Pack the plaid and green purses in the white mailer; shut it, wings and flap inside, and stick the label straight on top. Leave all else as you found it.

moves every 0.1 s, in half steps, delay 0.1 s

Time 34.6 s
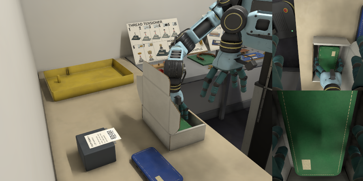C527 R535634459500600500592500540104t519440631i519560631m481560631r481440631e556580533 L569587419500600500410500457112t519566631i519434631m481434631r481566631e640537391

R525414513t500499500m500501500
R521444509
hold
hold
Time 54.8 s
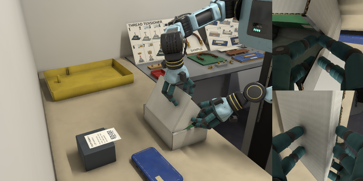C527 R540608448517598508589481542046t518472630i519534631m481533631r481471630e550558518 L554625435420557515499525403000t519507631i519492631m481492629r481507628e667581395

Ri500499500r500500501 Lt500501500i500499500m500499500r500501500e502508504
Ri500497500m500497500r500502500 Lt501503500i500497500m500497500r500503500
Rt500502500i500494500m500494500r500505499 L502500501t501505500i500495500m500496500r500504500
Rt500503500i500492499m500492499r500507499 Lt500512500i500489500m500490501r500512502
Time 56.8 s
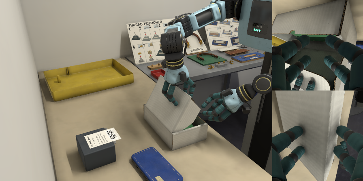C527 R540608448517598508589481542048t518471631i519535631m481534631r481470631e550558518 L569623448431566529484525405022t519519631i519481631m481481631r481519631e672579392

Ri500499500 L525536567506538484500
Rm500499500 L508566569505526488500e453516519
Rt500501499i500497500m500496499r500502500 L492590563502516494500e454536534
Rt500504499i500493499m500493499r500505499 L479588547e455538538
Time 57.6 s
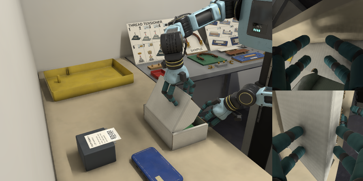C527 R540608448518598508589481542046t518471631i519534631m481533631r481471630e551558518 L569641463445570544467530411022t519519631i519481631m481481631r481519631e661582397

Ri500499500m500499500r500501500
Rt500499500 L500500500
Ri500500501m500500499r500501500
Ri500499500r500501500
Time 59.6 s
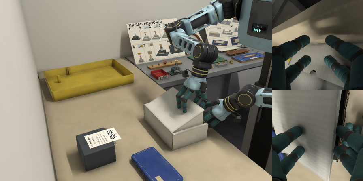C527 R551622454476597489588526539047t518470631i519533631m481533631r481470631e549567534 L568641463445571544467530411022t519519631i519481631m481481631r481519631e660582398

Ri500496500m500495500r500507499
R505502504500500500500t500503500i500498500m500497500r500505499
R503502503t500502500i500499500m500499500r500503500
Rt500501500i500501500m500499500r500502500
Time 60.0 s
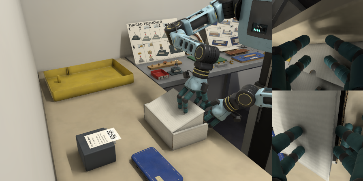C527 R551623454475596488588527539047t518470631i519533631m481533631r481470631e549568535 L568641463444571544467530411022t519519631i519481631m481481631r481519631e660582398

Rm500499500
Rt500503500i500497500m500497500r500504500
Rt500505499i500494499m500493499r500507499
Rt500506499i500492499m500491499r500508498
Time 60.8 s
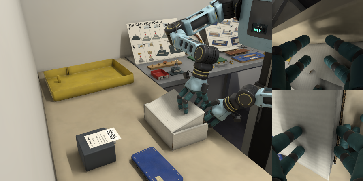C527 R552624454478597490589524539050t518469630i519535631m481535631r481469631e549568535 L568641463444571544467530410022t519519631i519481631m481481631r481519631e660582398

R505522504518500463500 L510494503
R500518503519500458500i500497500m500498500 L536480504500498500500
R500514500519500458500i500497500 L558464493
R500510500515500463500 L569446464
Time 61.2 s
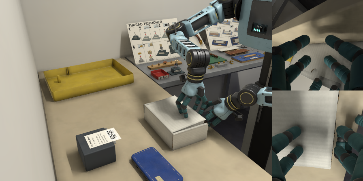C527 R553627455497600499591503541051t518468630i519535631m481535631r481468631e550569533 L571640463444571544467530410022t519519631i519481631m481481631r481519631e662582397

R502506501512500473500t500501501r500502501 L568436434e573438446
R502502501 L567430413e580418441
R496484505 L562432409
R481456513499500504500 L555440418
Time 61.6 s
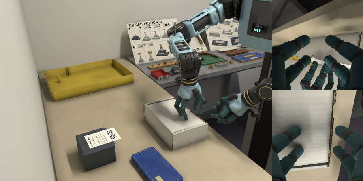C527 R553628455512599505591487540049t518468631i519533631m481534631r481468631e551569529 L582630452444571543468529410022t519519631i519481631m481481631r481519631e673575390

R458434525493500515500t500499500r500499500 L542452436
R427440541488500527500r500498500 L526470465
R403460555484500536500t500498500 L513484485
R388476563483500540500
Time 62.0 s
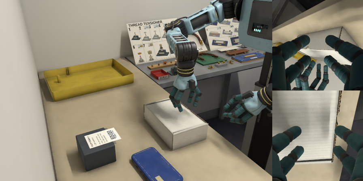C527 R546620459503600501591497541049t518468631i519533631m481534631r481468631e548566533 L588623443444570543468530410022t519519631i519481631m481481631r481519631e684565385

R384482565480500543500
R383484567480500543500
R384484565482500544500
R384484565482500544500
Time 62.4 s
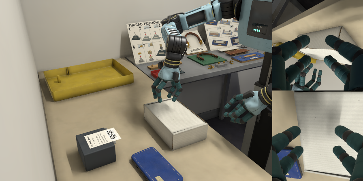C527 R526617469480597490589522540050t518467631i519533631m481534631r481468631e546562548 L588623442444571544468530410022t519519631i519481631m481481631r481519631e685564385

R398486558483500540500
R431490539488500527500
hold
R489498507498500506500
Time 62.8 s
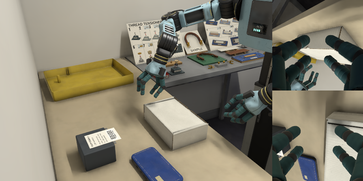C527 R511615477462591482583542537050t518467631i519533631m481534631r481468631e547560561 L588622442444571544468530410022t519519631i519481631m481481631r481519631e685564385

hold
hold
hold
R503498503 B505499499
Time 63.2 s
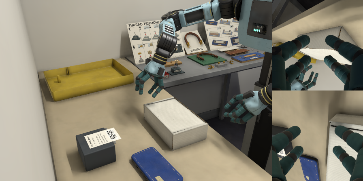C527 R510615477460590482582544537050t518467631i519533631m481534631r481468631e547560562 L588623442444571544468530410022t519519631i519481631m481481631r481519631e685564385

B515498496
B527496493
B538494490
B545492488
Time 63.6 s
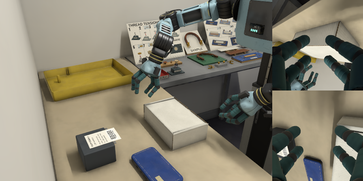C527 R503614476460590482582544535050t518467631i519533631m481534631r481468631e542560561 L581622440444570544466530411022t519519631i519481631m481481631r481519631e678564382

B549492487
B548492488
B543493489
L507496504 B535494491
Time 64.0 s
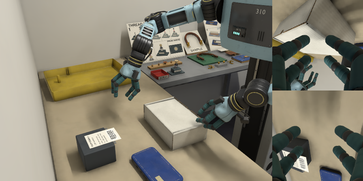C527 R482615473460590484584543532050t518467631i519533631m481534631r481468631e526560556 L559623434447571546463530412022t519519631i519481631m481481631r481519631e655564373

B524496494
B511498497
hold
hold
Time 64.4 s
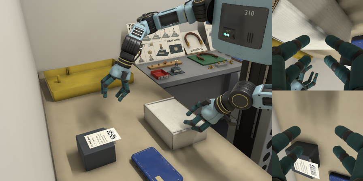C527 R474615472459590484584544531050t518467631i519533631m481534631r481468631e517560555 L550623432447571547462530413022t519519631i519481631m481481631r481519631e643564368

hold
hold
hold
hold
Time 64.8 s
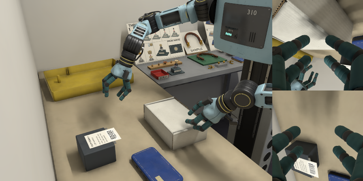C527 R474615472459590485584544531050t518467631i519533631m481534631r481468631e517560555 L550623432447571547462530413022t519519631i519481631m481481631r481519631e643564368

hold
hold
L472478503478504511500
L435458503458508520500
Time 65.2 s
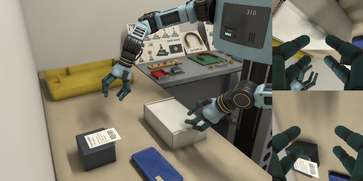C527 R475615472459590484584544531050t518467631i519533631m481534631r481468631e517560555 L550622432447571546461528412022t519519631i519481631m481481631r481519631e643564368

L407444503441510527500
L395442504435510529500
L394446503430510528500
L394454503429510527500e381502531
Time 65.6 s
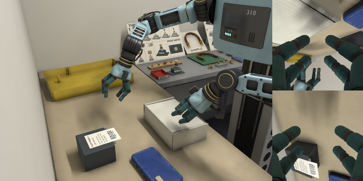C527 R474615472459590485584544531050t518467631i519533631m481534631r481468631e517560555 L534614432439575525453492412022t519519631i519481631m481481631r481519631e628567371

L397466503427512525500e380496538
L397480503427512523500
L395494504425512521500
L395506504425510519500
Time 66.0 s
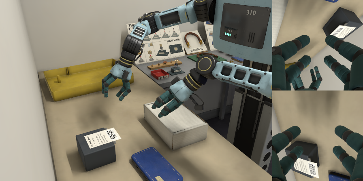C527 R475615472459590484584544531050t518467631i519533631m481534631r481468631e517560555 L517610432430572501451453427022t519519631i519481631m481481631r481519631e609566377

L395520504425508516500e394492576
L397534506425508513500e385462586
L398546504426508511500e376436603
L401552501427506510500e386438619
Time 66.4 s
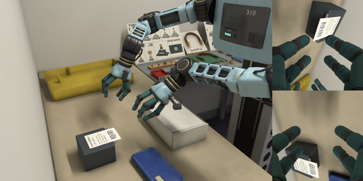C527 R475615472459590484584544531050t518467631i519533631m481534631r481468631e517560555 L501614433425563480452428450022t519519631i519481631m481481631r481519631e596565387

L417560494441504508500e412464616
L440562492459502505500e443492601
L467546493478502505500e468504567
L487526494e486506535
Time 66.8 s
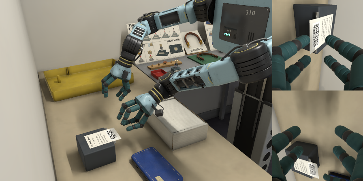C527 R474615473459590484584544531050t518467631i519533631m481534631r481468631e517560555 L487625432422551463455414477022t519519631i519481631m481481631r481519631e579558407

hold
hold
hold
hold
hold
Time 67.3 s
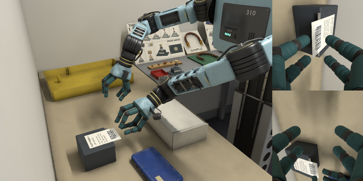C527 R474615472459590484584544531050t518467631i519533631m481534631r481468631e517560555 L487626431421549463455413479022t519519631i519481631m481481631r481519631e579559408

hold
L504500498
hold
hold
L504498498
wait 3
L495512496
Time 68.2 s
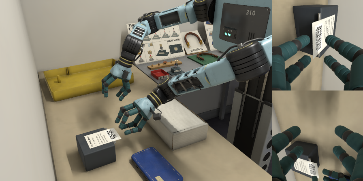C527 R474615473459590484584544531050t518467631i519533631m481534631r481468631e517560555 L487626431421550463455413479022t519519631i519481631m481481631r481519631e579559408

L488524493
L479528488498500499500
L473520483
L472506484
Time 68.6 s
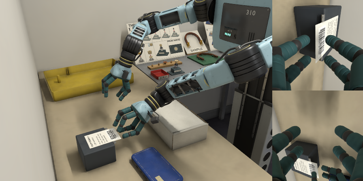C527 R474615473459590484584544531050t518467631i519533631m481534631r481468631e517560555 L484630430422550463455413479022t519519631i519481631m481481631r481519631e579561410

L476494485
L485490490
hold
hold
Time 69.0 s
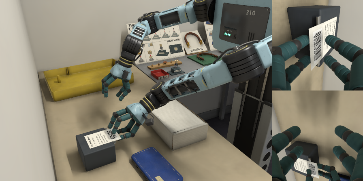C527 R474615473459590484584544531050t518467631i519533631m481534631r481468631e517560555 L480630428422550463455413479022t519519631i519481631m481481631r481519631e578562413

hold
hold
Lt500496500i500506500m500505500r500495500
hold
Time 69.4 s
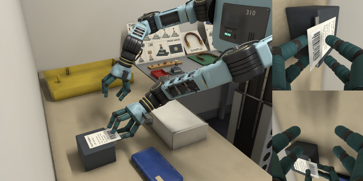C527 R474615473459590484584544531050t518467631i519533631m481534631r481468631e517560555 L480630428422550463455413479021t519518631i519482631m481482631r481518631e578562413

Lt500496500r500495500
Lt500496500i500506500m500505500r500495500
Lt500496500i500506500m500505500r500495500
Lt500496500i500506500m500505500r500495500
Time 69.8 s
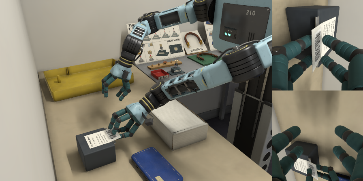C527 R474615473459590484584544531050t518467631i519533631m481534631r481468631e517560555 L480630428422550463455413479010t519514631i519488631m481487631r481513631e578562413

Lt500496500i500506500m500505500r500495500
Lt500496500i500505500m500505500r500495500
Lt500496500m500505500r500495500
Lt500499500i500501499m500502500r500499500
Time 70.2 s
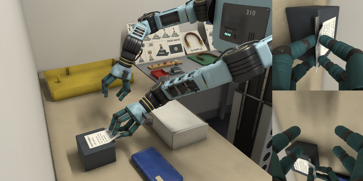C527 R474615473459590484584544531050t518467631i519533631m481534631r481468631e517560555 L480630428422550463455413479000t519509631i519494632m481493631r481508632e578562413

Lt499493497i500514493m500512494r500487494
Lt499485492i500526484m500524485r500475485
Lt500479487i500533476m500531477r500468476
Li500531478m500529479r500468477
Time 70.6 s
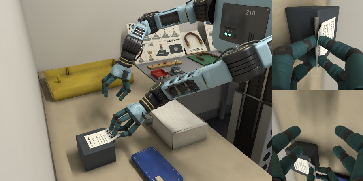C527 R474615472459590484584544531050t518467631i519533631m481534631r481468631e517560555 L480630428422550463455413479000t518507630i519496631m481495630r481506631e578562413

Lt500481489
Lr500469478
L506490502t500482489
L510476503
L518452507e499464476
